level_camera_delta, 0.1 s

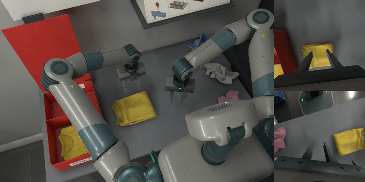R 142 984 584, -1 100 3, -99 -1 12, 39. L -79 1001 677, -4 100 -1, 95 4 30, 61. Base. Camera 1126, -5 83 55, 100 6 0

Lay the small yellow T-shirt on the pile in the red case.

R539500514498512499500 L520506494499500502500 B500500500
